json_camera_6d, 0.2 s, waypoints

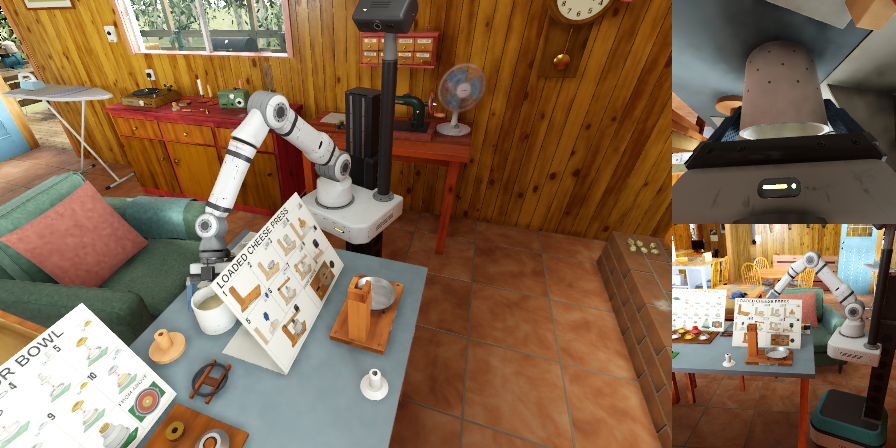R -343 229 955, 3 100 -5, 100 -3 -2, 110. Base. Camera 789, -4 -82 -58
{"arm": {"position": [-0.343, 0.229, 0.955], "rotation": [0.017, 0.045, 0.999, 0.999, -0.035, -0.016], "gripper": 0.110}, "base": [0.000, 0.000, 0.000]}

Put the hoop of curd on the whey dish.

{"arm": {"position": [-0.343, 0.229, 0.955], "rotation": [0.015, 0.047, 0.999, 0.999, -0.032, -0.014], "gripper": 0.070}, "base": [0.000, 0.000, -0.001]}
